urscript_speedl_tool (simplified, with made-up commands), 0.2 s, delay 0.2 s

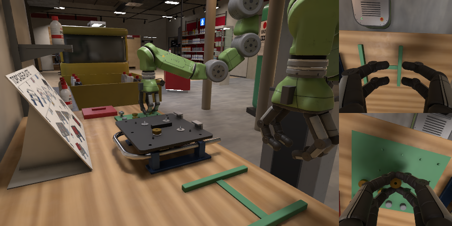R -93 262 940, -1 100 0, 68 0 -74, 0, tips 19 -6 146, 18 6 146, -18 6 146, -18 -6 146. L 239 189 377, 0 100 0, 47 0 -88, 24, tips 18 20 131, 18 -20 131, -18 -20 131, -18 20 130. Base. Camera 302, 0 28 96, 100 0 0

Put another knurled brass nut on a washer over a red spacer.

right: speedl(in_tool([-0.149, 0.124, -0.096, -0.02, 0.02, -2.07]), a=5)
right: rq_move(255)
right: set_thumb([0.000, 0.000, 0.000])
right: set_index([0.000, 0.000, 0.000])
right: set_middle([0.000, 0.000, 0.000])
right: set_ring([0.000, 0.000, 0.000])
left: speedl(in_tool([-0.001, 0.002, 0.001, 0.00, 0.00, 0.00]), a=5)
left: rq_move(206)
left: set_thumb([0.000, 0.000, 0.000])
left: set_index([0.000, 0.000, 0.000])
left: set_middle([0.000, 0.000, 0.000])
left: set_ring([0.000, 0.000, 0.000])
set_base([0.000, 0.000, 0.00])
